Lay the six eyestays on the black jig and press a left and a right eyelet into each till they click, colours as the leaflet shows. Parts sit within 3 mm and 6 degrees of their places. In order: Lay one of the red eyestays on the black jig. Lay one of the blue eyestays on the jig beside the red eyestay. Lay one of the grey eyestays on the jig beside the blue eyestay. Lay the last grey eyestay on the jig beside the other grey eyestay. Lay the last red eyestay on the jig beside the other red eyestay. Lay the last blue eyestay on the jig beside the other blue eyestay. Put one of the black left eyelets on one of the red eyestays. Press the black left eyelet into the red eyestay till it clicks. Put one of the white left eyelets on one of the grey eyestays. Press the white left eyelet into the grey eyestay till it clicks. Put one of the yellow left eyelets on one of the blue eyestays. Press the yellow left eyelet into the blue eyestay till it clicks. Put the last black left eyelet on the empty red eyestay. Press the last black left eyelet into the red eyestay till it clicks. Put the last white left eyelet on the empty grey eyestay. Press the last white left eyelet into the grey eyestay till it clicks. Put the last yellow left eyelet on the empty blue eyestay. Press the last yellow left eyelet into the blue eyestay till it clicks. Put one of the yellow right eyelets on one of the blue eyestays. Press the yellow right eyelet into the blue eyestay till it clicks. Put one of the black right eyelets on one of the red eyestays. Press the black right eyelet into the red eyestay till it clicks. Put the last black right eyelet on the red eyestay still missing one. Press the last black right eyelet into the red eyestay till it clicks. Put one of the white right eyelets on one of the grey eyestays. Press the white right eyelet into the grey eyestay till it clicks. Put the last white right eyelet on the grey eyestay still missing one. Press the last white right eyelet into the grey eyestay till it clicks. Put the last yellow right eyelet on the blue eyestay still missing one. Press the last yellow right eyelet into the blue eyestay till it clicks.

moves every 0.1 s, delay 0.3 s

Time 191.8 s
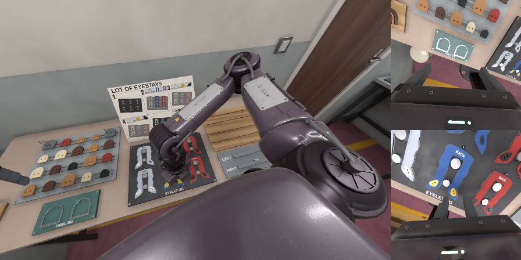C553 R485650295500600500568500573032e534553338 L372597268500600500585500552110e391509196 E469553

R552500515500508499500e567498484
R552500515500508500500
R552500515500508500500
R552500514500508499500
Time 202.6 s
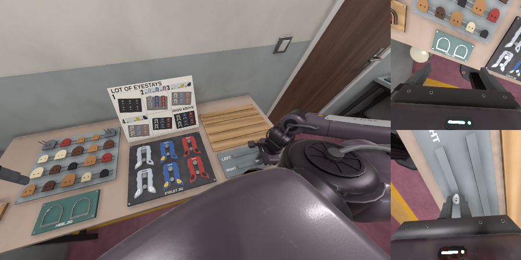C553 R578656317500600500499500600015e620546271 L371596268500600500585500552110e390509197 E469553

R447497500500506500500
R446499499500505500500
R446499499500506500500
R447500498500506500500
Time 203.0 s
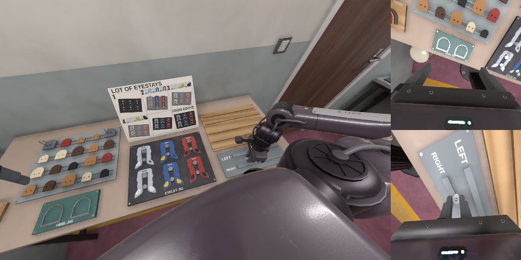C553 R561651318500600500505500600015e618551283 L371597268500600500585500552110e390509197 E469553

R446499499500506500500
R446499499500506500500
R446499499501506501500e445509544
R445500499500506501500e440498540
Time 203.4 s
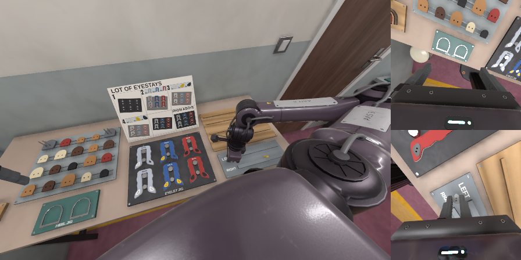C553 R537650317500600500513500599015e605557310 L371596268500600500585500552110e390509197 E469553

R446499499500506500500e436488535
R447499499500506500500e434486526
R447499499500506501500e436485517
R447499499501506501500e438488511
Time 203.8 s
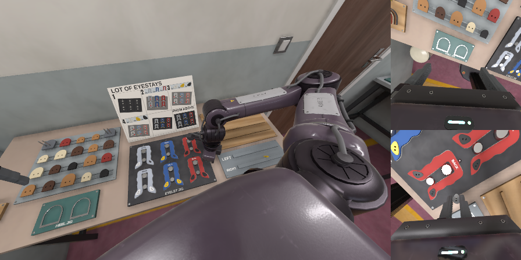C553 R512650317500600500523500597015e581560330 L371596268500600500585500552110e390509196 E469553

R447499500501506501500e444496505
R447499500500506501500e447500500
R448499499500505500500
R448500499500505500500
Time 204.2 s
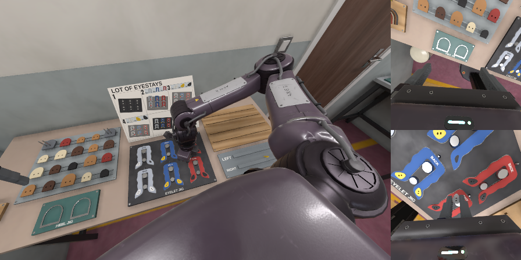C553 R488651317500600500532500595015e553554339 L372597268500600500585500552110e391509196 E469553

R448501499500506501500
R450503500500506501500e452497485
R459508500500506501500e458496484
R468511500501505501500e468506485
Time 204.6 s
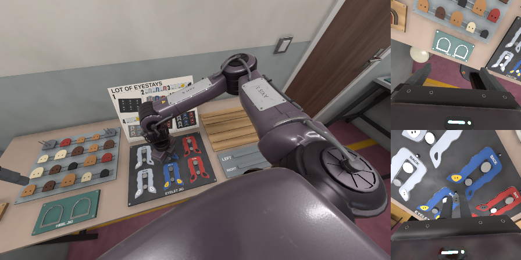C553 R464651317501600500540500592015e529555337 L372597268500600500585500552110e391509196 E469553

R482513500501504501500
R493512500500503501500
R499507501500502501500
R501502500
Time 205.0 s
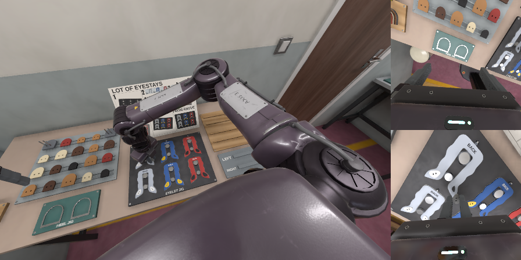C553 R445654317501600500548500588015e512556331 L372597268500600500585500552110e391509196 E469553

hold
hold
hold
hold
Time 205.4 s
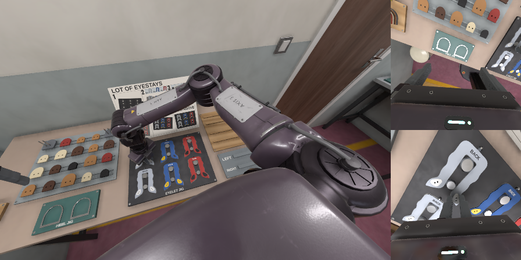C553 R443658317500600500551500586015e509558329 L372596268500600500585500552110e391509196 E469553

R503499500
hold
hold
hold
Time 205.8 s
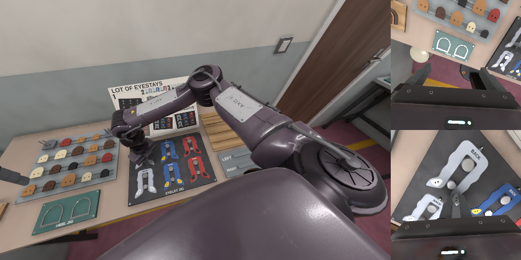C553 R443658317500600500551500586015e509558330 L372597268500600500585500552110e391509196 E469553

R501502500
R501504501
R501504501
R501503500
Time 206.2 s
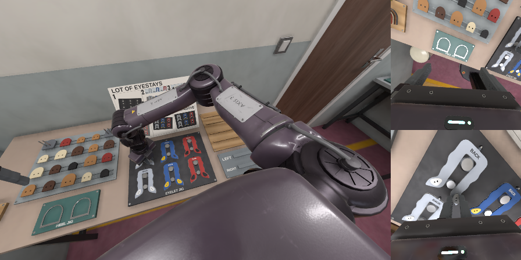C553 R443658317500600500551500586015e510558330 L372597268500600500585500552110e391509196 E469553

R502503499
R502503499
hold
hold
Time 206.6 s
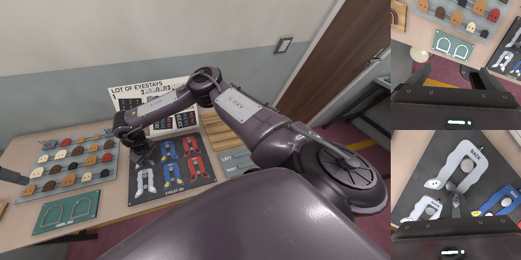C553 R443660318500600500551500586015e509559329 L372597268500600500585500552110e391509196 E469553

hold
R501500500500501500510
R501500500500501500506
R502500500500500500500
hold
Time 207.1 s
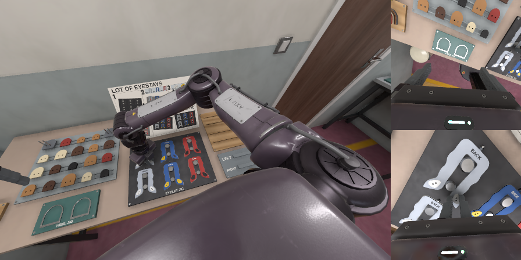C553 R443660318500600500551500586015e509559329 L372597268500600500585500552110e391509196 E469553

R502498500
R502494499
R501493499500500500479
hold
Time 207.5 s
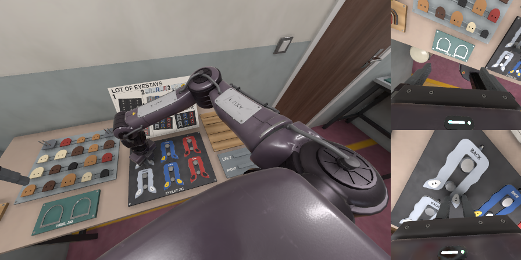C553 R443660318500600500551500586024e509559329 L372597268500600500585500552110e391509196 E469553

hold
hold
hold
R501502500
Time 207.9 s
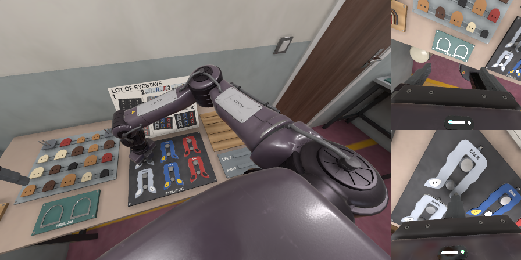C553 R443659318500600500551500586000e509559329 L372597268500600500585500552110e391509196 E469553

R501504500
R502506499
R502506499
R502509499
R502510499
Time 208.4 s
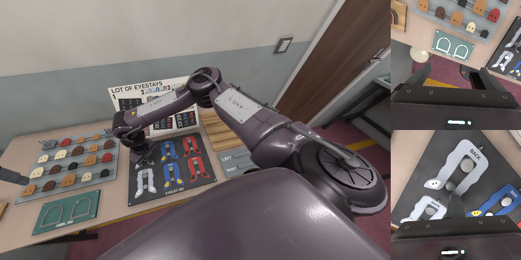C553 R443660318500600500551500586000e509559329 L372597268500600500585500552110e391509196 E469553

hold
hold
R502502500
R503494500500500500532
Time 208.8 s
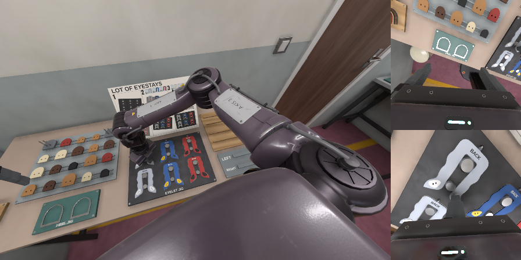C553 R442660318500600500551500586000e508560330 L372597268500600500585500552110e390509197 E469553

R510482500500502500500
R519474500500503500500
R535479501500505500500
R547487502500507500500
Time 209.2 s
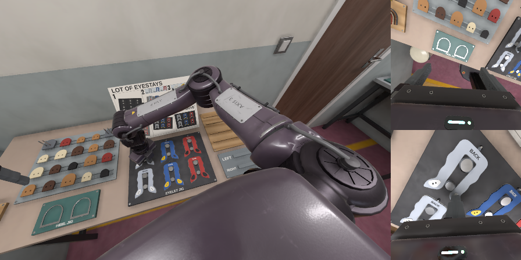C553 R444658318500600500552500586000e509559329 L372597268500600500585500552110e391509196 E469553

R551494503500507500500
R552498503500507500500e545495511
R552500503499507500500
R552500503499507500500
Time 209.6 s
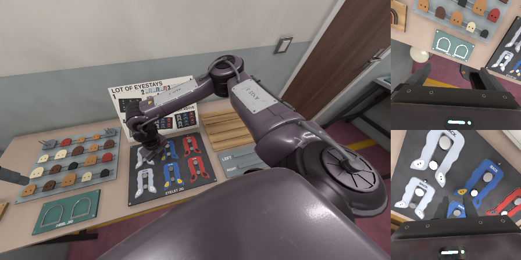C553 R459650319500600501559500581032e523554336 L372596268500600500585500552110e391509196 E469553

R553500502500507500500
R553500502500507500500
R552500503500507499500
R552500503500507499500
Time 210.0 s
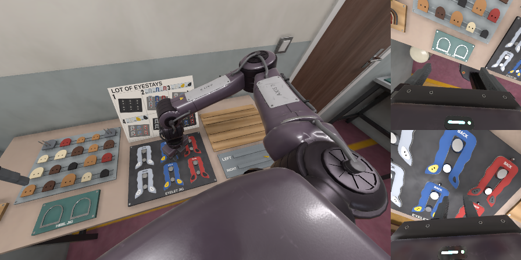C553 R482650320500600500567500574032e545553339 L372597267500600500585500552110e391509196 E469553

R552500503500506500500
R552500503500507500500
R553500502500507499500
R553499502500507499500
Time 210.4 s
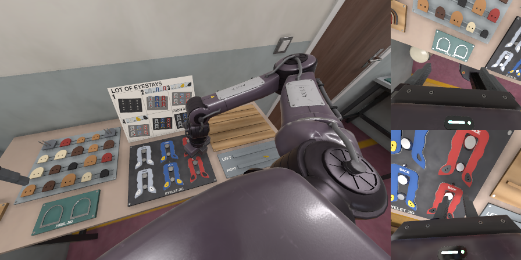C553 R505650321500600500575500566032e569553336 L372597268500600500585500552110e391509196 E469553

R552500502500507500500
R551500503500507500500
R551500502500507500500
R552500502500507500500e532508445
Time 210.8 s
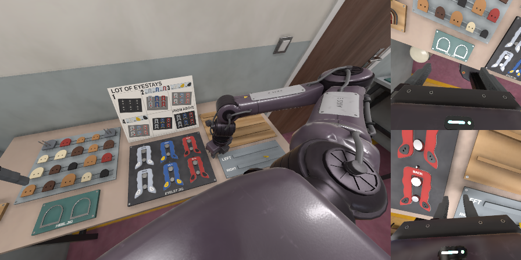C553 R528650323500600500582500558032e594555322 L372596268500600500585500552110e390509196 E469553

R552500502500507499500e527505448
R551500502500507500500e519495453
R552500502500507500500e514487458
R551499503500507499500e508487465
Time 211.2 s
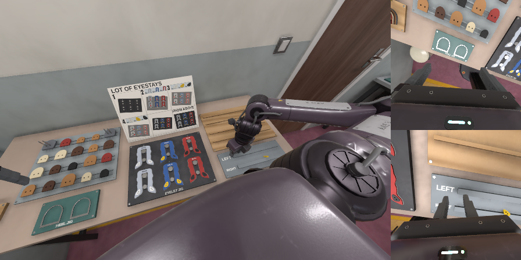C553 R551651325499600500587501549032e612558298 L371596268500600500585500552110e390509196 E469553

R550500502500507499500
R548503502500507500500
R541506501500507500500
R532509501501507500500
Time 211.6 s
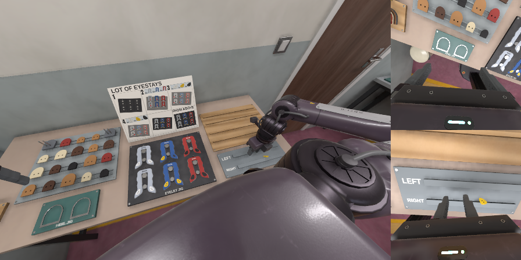C553 R574651326500600500592500539032e619554278 L371596268500600500585500552110e390509197 E469553

R520510501501506499500e500502497
R510510500500504499500e500505502
R503506499
hold
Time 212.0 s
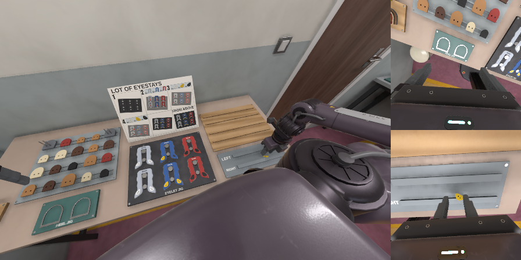C553 R590654327500600500596500529032e620551269 L371596268500600500585500552110e390509197 E469553

hold
hold
hold
hold
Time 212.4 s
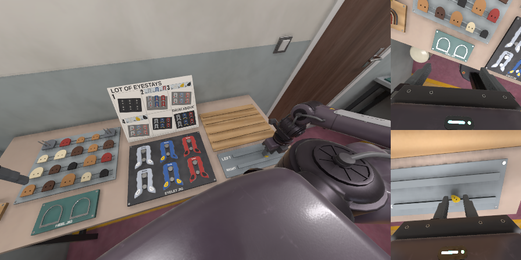C553 R592656327500600500596500527032e620552269 L371596268500600500585500552110e390509197 E469553

R499499499
R498499499
hold
hold
hold
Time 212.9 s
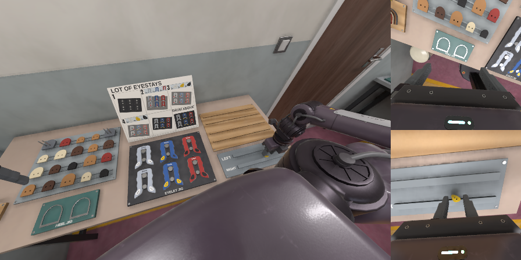C553 R591656327500600500596500527032e620552269 L371596268500600500585500552110e390509197 E469553

R500502499
R501505499
R501507499
R500508499
R500508499
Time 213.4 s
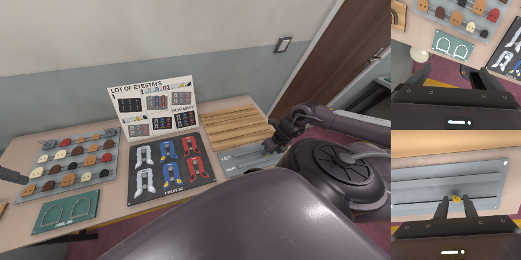C553 R591657327500600500596500527032e620552269 L371596268500600500585500552110e390509197 E469553

R500506499
R500504499
R500502499
hold
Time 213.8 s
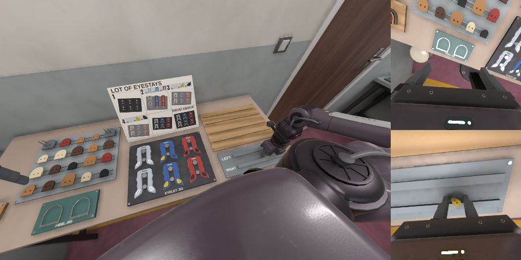C553 R591660327500600500596500527032e620552271 L371596268500600500585500552110e390509197 E469553

hold
R500500499500500500497
hold
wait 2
R500499499500500500497
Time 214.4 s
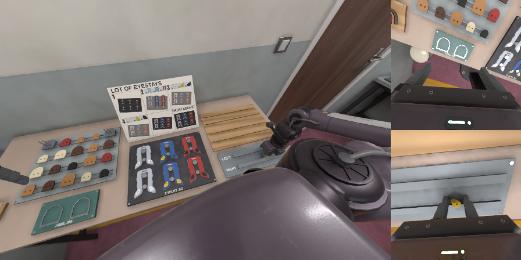C553 R591661327500600500596500527032e620552272 L371596268500600500585500552110e390509197 E469553

hold
R500499499501500500497
hold
R500499498500500500497
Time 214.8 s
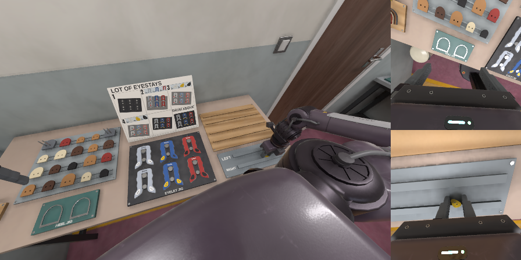C553 R591661327500600500596500527026e620552272 L371596268500600500585500552110e390509197 E469553

hold
R499499499500500500497
hold
R500500499
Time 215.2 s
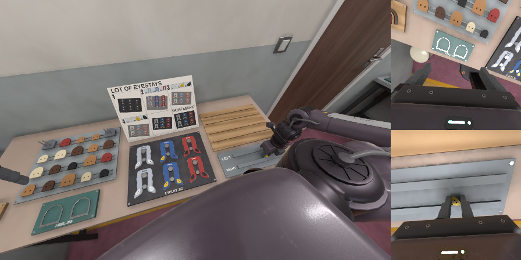C553 R591661327500600500596500527020e620552272 L371596268500600500585500552110e390509197 E469553

R500500499500500500496
R500499499500500500509
hold
hold
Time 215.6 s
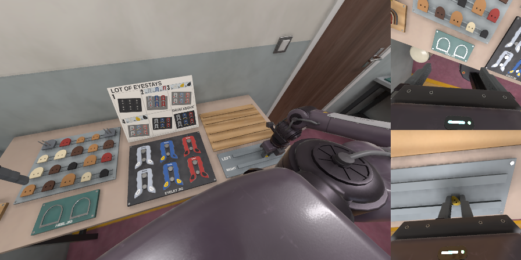C553 R591661327500600500596500527018e620552272 L371596268500600500585500552110e390509197 E469553

hold
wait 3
R500494499
R501489498
R502490492
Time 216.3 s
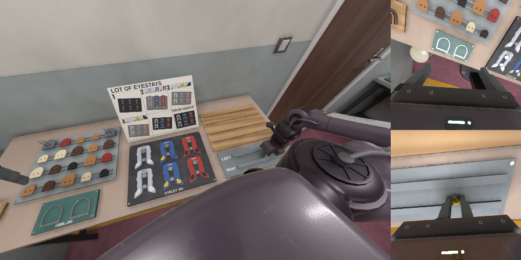C553 R591661327500600500596500527018e620552272 L371596268500600500585500552110e390509197 E469553

R503495487e501500486
R503501489
R501506494500500500510
R501505497500500500508
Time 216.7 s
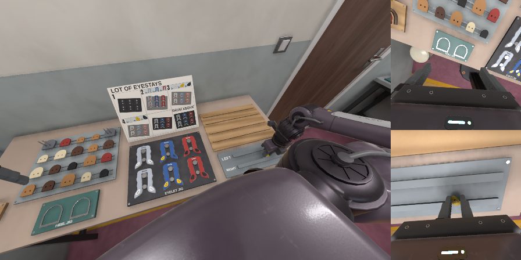C553 R592658326500600500596500527019e620551269 L371596268500600500585500552110e390509197 E469553

hold
hold
hold
hold
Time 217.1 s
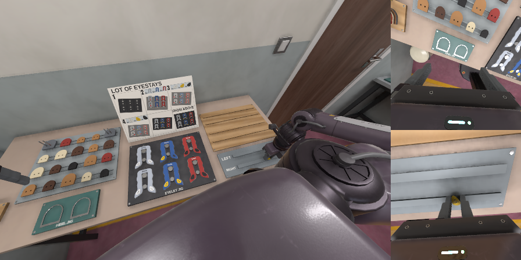C553 R592660323500600500596500527019e620552267 L371597268500600500585500552110e390509197 E469553

hold
hold
R500498499
R500497499500500500497
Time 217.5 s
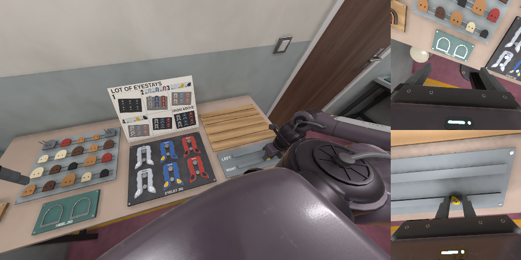C553 R593660323500600500596500527027e620552266 L371596268500600500585500552110e390509197 E469553

R500495499500497500496
R500494499500493500500
R500494499500488500500
R500493499500485500500
R500492498500483500500
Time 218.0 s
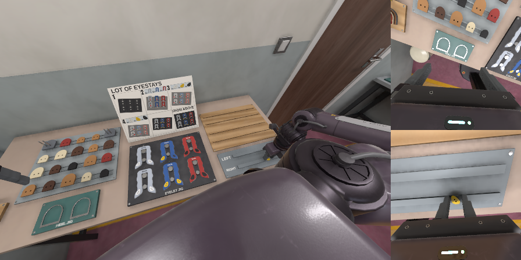C553 R593659323500600500596500528027e620551266 L371596268500600500585500552110e390509197 E469553

R499492498500483500500e500498498
R499496496500483500500e500500497
R500499496500484500500
R500502497500484500500
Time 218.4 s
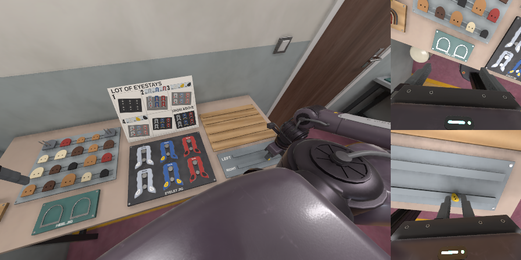C553 R593656323500600500587500549023e620549266 L371596268500600500585500552110e390509197 E469553

R500503498500484501500
R500503498500487500500
R500502499500491500500
R500501499500495500500
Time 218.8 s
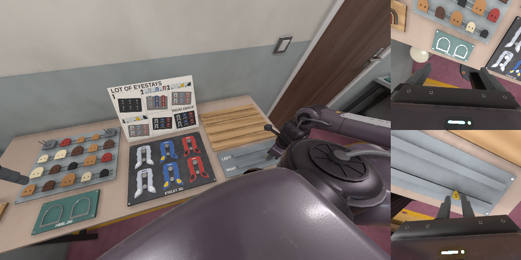C553 R592655322500600500572500569023e620548265 L371596268500600500585500552110e390509197 E469553

hold
hold
R500499499
hold
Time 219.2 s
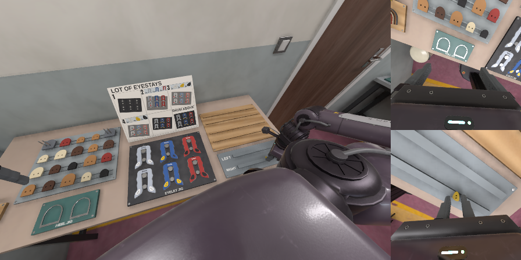C553 R592656322500600500561500579023e620547266 L371596268500600500585500552110e390509197 E469553

R500503499500501500500
R500507499
R500506499501501500500
R500504499e500505501
R500502499
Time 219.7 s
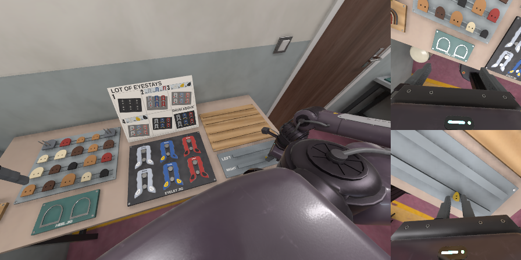C553 R592658322500600500561500579023e620547267 L371596268500600500585500552110e390509197 E469553

R500501499
hold
hold
R500499499500500500497
